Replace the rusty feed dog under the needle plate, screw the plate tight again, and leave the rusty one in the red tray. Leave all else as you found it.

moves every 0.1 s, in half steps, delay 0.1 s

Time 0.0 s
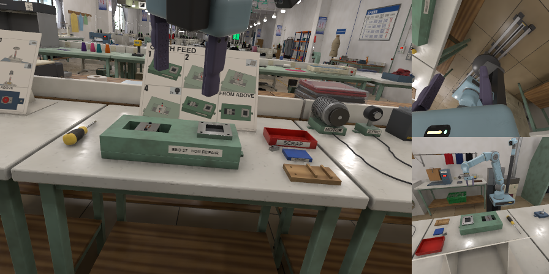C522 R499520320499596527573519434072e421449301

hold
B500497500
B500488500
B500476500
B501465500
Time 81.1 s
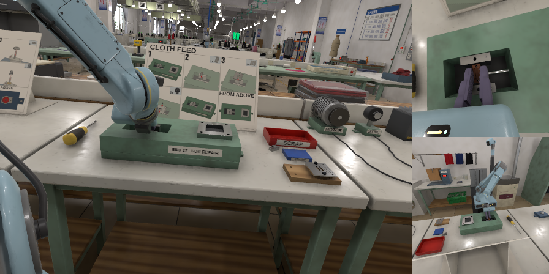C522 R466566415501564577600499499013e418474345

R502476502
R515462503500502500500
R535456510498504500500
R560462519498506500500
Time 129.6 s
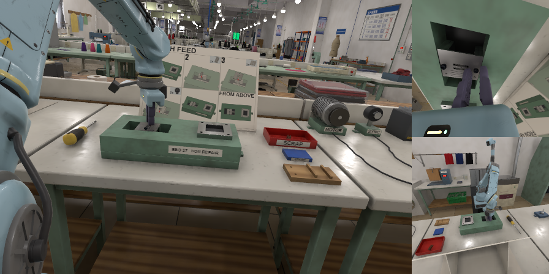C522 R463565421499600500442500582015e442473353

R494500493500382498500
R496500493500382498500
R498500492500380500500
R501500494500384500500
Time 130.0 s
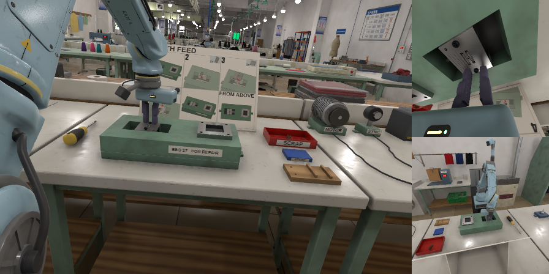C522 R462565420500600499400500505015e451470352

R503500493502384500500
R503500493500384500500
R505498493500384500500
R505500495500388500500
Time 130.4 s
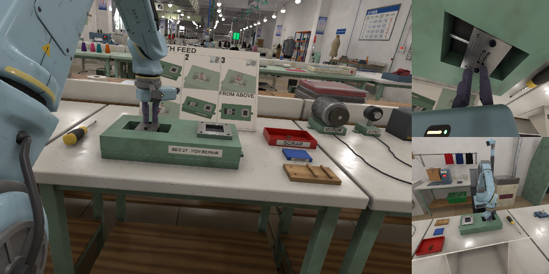C522 R463565418500600499433499425015e460469350

R505500497500388500500
R508500498500388500500
R508500498500390500500
R506500501500388500500e533504499
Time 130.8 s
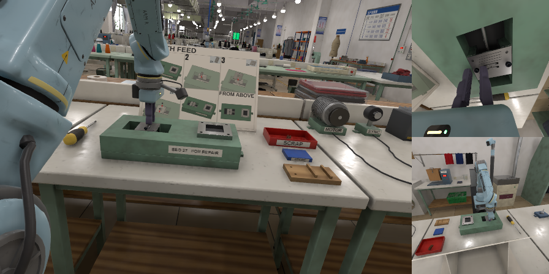C522 R464565418500600499513499401015e469469349

R505500503500390500500
R503500505500390500500
R503502505500420500500
R501502504500462502500
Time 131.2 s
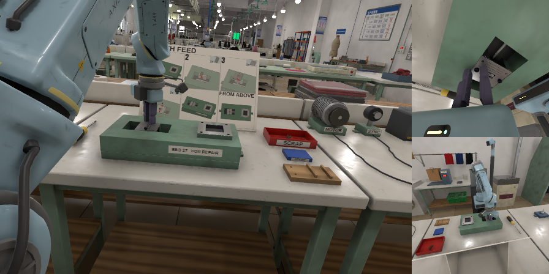C522 R465565419500600499578500437015e475471350

R500500500
R500498500500500500500
R500500500
R500500500500500500485
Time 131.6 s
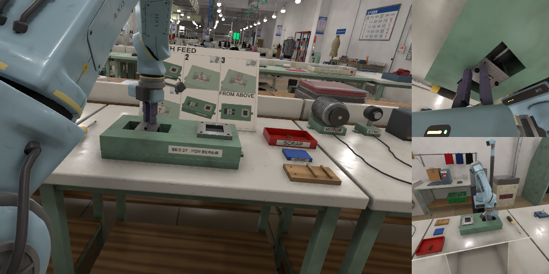C522 R465565419500600500580500440015e476471350

R500500500500506500500
R498500500500514500500
R498500498500542500500
R499500496500580500500
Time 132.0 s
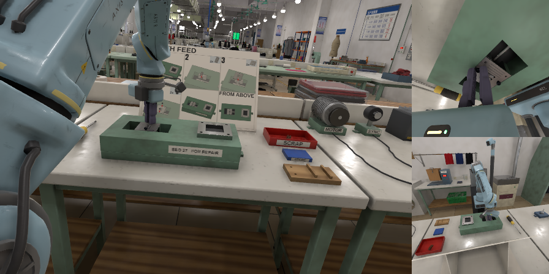C522 R465565419499600500570500429007e475471350

R497500497500606500500
R498500498500610500500
R496500499498612500500
R496500499498616500500
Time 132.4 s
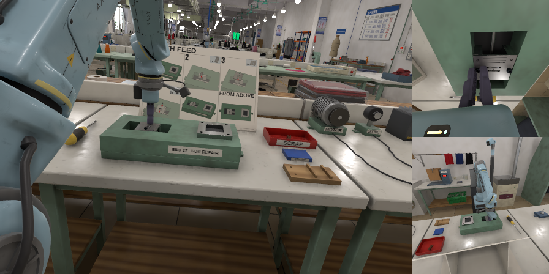C522 R464565419499600500495500400007e467469350

R496500501500616500500
R496500501500616500500
R497500503500618500500e454502504
R497500505498618500500
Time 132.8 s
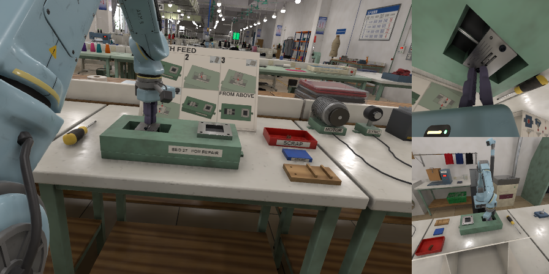C522 R463565419499600500419499441007e458469350

R497500505498614500500
R499500504500616500500
R499500506500614500500
R501500506500616500500
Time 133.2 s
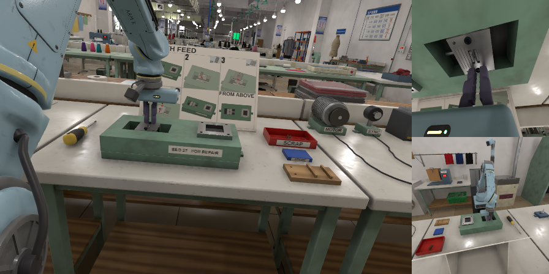C522 R463565420499600500403499525007e450470352

R501500506500616500500
R503500505500616500500
R503500505498616500500e453518511
R505500503500616500500
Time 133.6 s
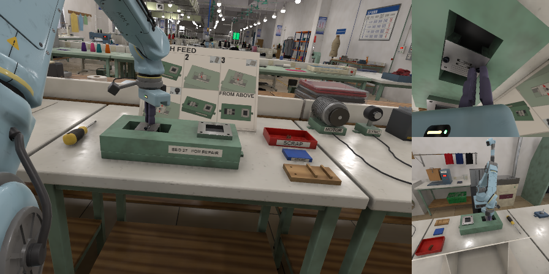C522 R464565421500600499458500591007e441473353

R505500503500616500500
R504500501500618500500
R504500501500616500500
R504500499500616500500
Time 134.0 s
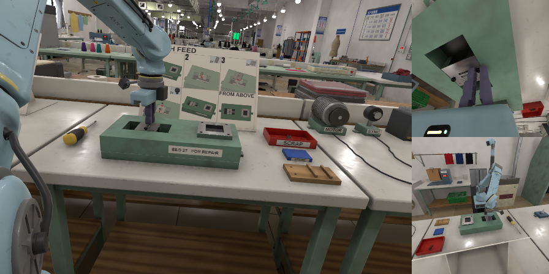C522 R464565421500600499544501590007e431478355

R504500499500616500500
R503500497500616500500
R503500497500614500500
R503500497500614500500e453544511
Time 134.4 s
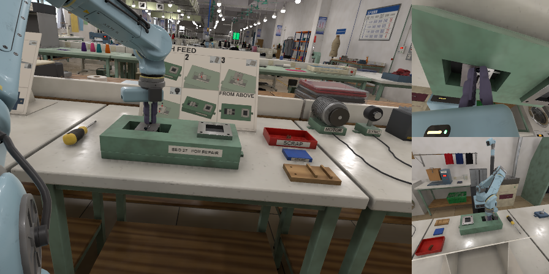C522 R465565420499600499597501522007e422485358

R501500496500614498500
R501502496500616498500
R499500496502596498500
R500500498500550498500
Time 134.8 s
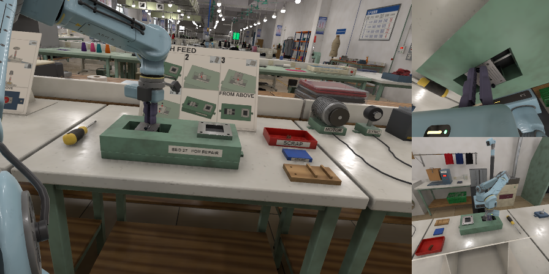C522 R465564419499600500583500444007e413495360

hold
R500500500500500500500
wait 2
R500500500500500500510
R500500500500500500508
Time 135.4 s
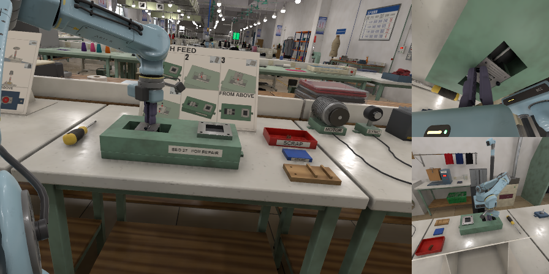C522 R465564419500600500580500440007e412496360

hold
hold
R502500500
R503500497
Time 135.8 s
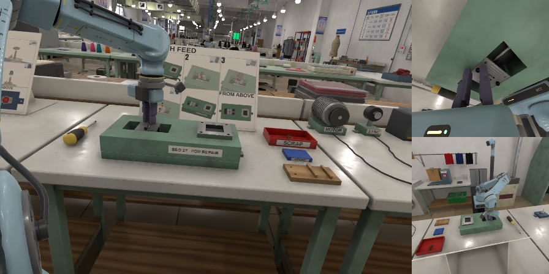C522 R465564419500600500580500440015e412496360

R505500497500478500500
R506498499500430500500
R505496503500394500500
R501492506500382500500
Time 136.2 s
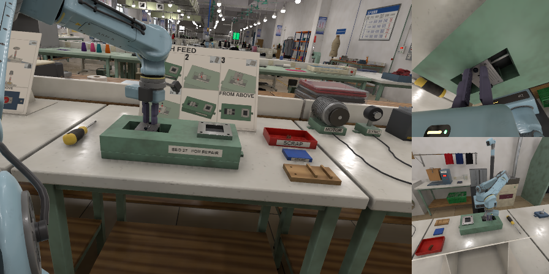C522 R466564419500600500598500482015e417489358

R500490508500382500500
R497488507500384502500
R497490503500384502500
R496492499500384500500
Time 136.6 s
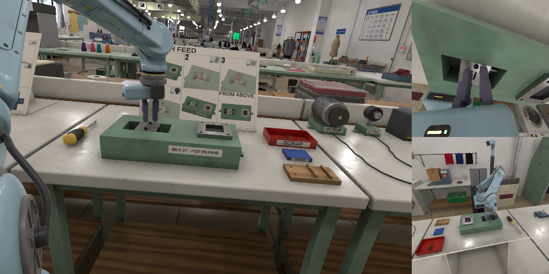C522 R466562420499600500576501565015e428480355

R495494495500382500500
R491498490500382500500
R492500483500380500500
R492500481500382500500
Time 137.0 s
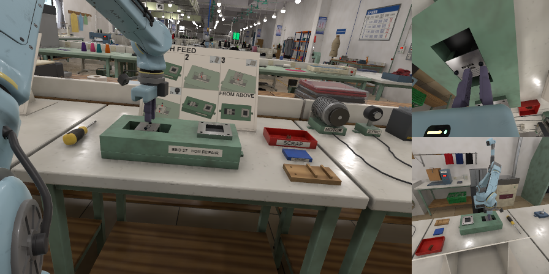C522 R464562418500600500496500600015e437472351

R493498479500384500500
R492498475500382500500e532474478
R494500473500382500500
R494500475500384500500
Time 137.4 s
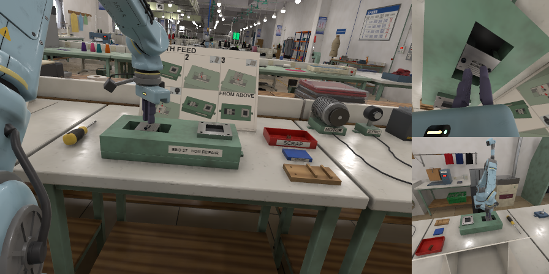C522 R463562413499600499419500558015e445466347

R499498476502384500500
R498500474502382500500
R499500476500384498500
R501500479500382498500
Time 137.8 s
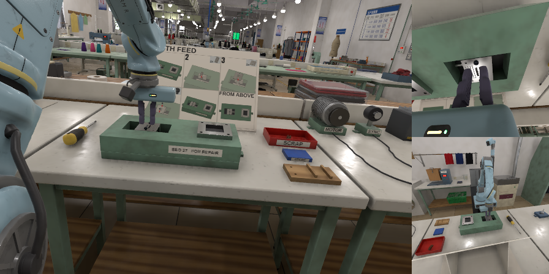C522 R462562407500600500404499473015e454462342

R505500485500384500500
R506504488500382500500
R505506493500384500500
R505506497500386500500
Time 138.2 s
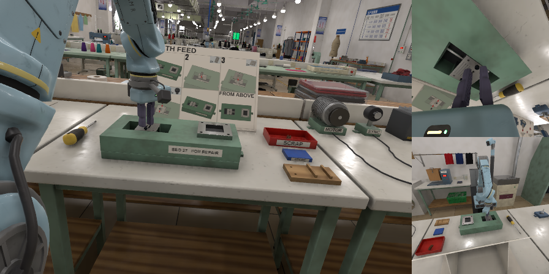C522 R463562405500600499461499408015e463461340

R508506500502390500500
R508506500502388500500
R506506501500386500500
R505506505500388500500
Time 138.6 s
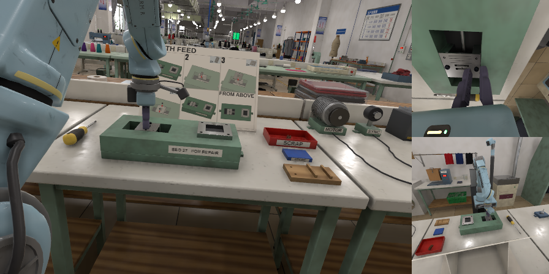C522 R465564405500600500544500410015e471462340

R503504505500400500500
R501500504500440500500e513504503
hold
hold
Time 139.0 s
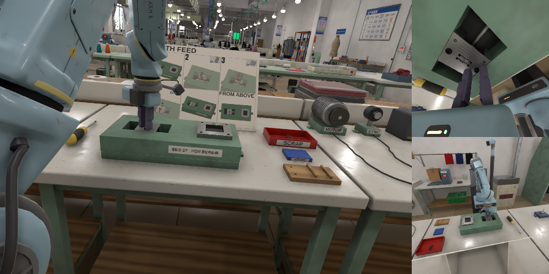C522 R465564406500600500580500440015e475463341

hold
R500502500500508500485
R498500500500522500500
R498500498500558500500
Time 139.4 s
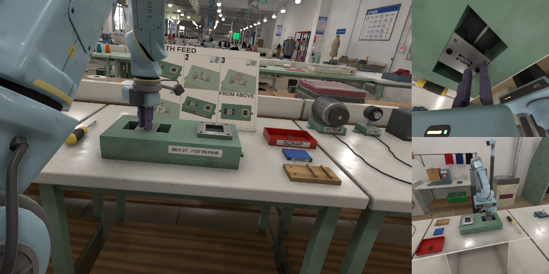C522 R465564406500600500575500434009e474463341

R498500498500592500500
R497500497498610500500
R496500499500616500500
R496500499500616500500
